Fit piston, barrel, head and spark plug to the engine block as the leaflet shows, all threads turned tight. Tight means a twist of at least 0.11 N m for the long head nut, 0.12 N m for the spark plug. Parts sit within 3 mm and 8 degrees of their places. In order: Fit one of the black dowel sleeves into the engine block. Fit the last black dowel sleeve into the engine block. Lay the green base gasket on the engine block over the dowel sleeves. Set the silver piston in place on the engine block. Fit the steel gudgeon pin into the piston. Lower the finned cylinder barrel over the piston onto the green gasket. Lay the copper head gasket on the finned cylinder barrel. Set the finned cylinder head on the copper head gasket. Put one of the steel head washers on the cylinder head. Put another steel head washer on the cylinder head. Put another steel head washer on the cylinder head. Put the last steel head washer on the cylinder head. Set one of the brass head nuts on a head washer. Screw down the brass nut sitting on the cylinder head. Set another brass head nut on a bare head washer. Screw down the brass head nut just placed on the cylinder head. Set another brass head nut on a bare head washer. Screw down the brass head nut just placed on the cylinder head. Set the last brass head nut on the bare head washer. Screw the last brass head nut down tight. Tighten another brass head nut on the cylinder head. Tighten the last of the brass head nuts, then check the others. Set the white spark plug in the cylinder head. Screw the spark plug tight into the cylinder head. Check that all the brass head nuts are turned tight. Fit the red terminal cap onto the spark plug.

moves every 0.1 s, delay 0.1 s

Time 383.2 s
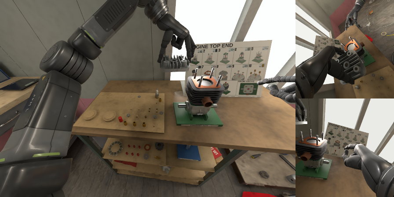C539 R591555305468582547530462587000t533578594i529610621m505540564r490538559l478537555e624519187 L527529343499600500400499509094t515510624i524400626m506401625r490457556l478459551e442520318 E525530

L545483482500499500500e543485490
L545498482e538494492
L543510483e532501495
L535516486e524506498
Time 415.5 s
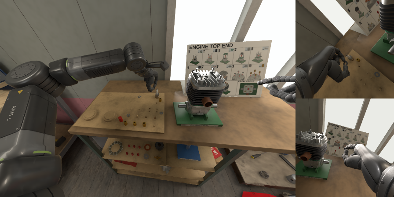C539 R591555306468582547530462587000t533578594i529610621m505540564r490538559l478537555e624519187 L505570356500600500458500409005t518468606i519440608m507455564r490458558l478459553e415529314 E525530

L541463489e539476504
L539463489e540475501
L539463488e541477499
L539464488e542479497
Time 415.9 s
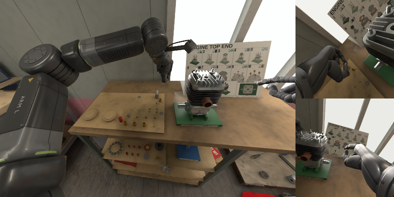C539 R592555306468582547530462587000t533578594i529610621m505540564r490538559l478537555e624519187 L522556352500600500458500409005t518468606i519440608m507455564r490458558l478459553e431520316 E525530

L540464489e543480494
L540463489e545481492
L542468488e547484490
L545474487t499498499i500505497r500499499e549487488
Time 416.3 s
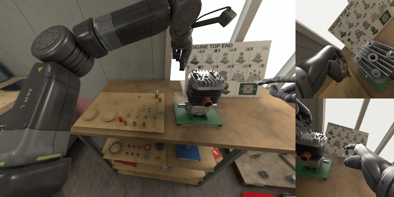C539 R591555306468582547530462587000t533578594i529610621m505540564r490538559l478537555e624519187 L540540347500600500458500409005t518468606i519440608m507455564r490458558l478459553e453510313 E525530

L547487487e550493488
L545498487e546498488
L537504489
L526505492
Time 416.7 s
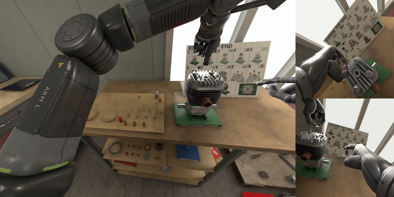C539 R591555306468582547530462587000t533578594i529610621m505540564r490538559l478537555e624519187 L557538343500600500458500409005t517468607i518440608m507455564r490458557l478459552e467508309 E525530

L512502496t500499499i501503498m500501501r500500501
Lm500501502r500501502l501500501
Lm500501503r500501502l501500502
Lr500500502
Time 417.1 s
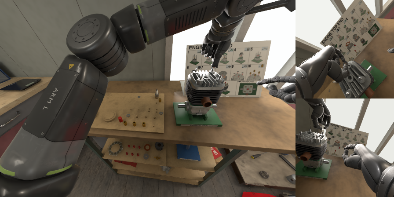C539 R591555306468582547530462587000t533578594i529610621m505540564r490538559l478537555e624519187 L562539341500600500458500409005t518468607i519440607m507456566r490459559l479459553e474509307 E525530

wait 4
L498499500
hold
hold
hold
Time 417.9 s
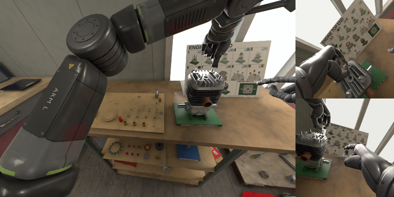C539 R591555306468582547530462587000t533578594i529610621m505540564r490538559l478537555e624519187 L562539341500600500458500409005t518468607i519440607m507456567r490458560l479459554e474509307 E525530

L498503499
L498507500
L498506500
hold
hold
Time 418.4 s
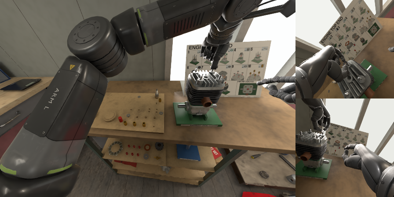C539 R591555306468582547530462587000t533578594i529610621m505540564r490538559l478537555e624519187 L562541341500600500458500409005t518468607i519440607m507456567r490458560l479459554e474510308 E525530

hold
L499500499
L499502500
L499503500
L498503500
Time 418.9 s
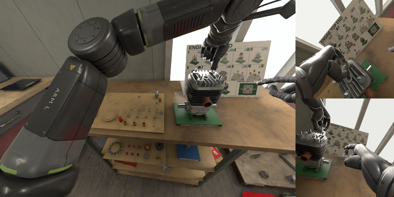C539 R591555306468582547530462587000t533578594i529610621m505540564r490538559l478537555e624519187 L562542342500600500458500409005t518468607i519440607m507456567r490458560l479459554e474510308 E525530

hold
hold
hold
Lt499498498
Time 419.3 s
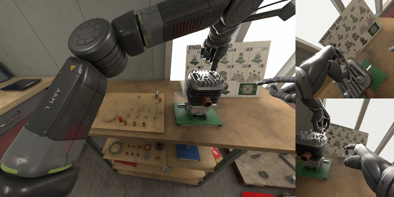C539 R591555306468582547530462587000t533578594i529610621m505540564r490538559l478537555e624519187 L562542342500600500458500409005t518468607i519440607m507456567r490458560l479459554e474510309 E525530

L498500499i500504499
Lt499497498m500499499r500500499l500500499
Lm500499498r500500498
L498499499i501505498l500500498
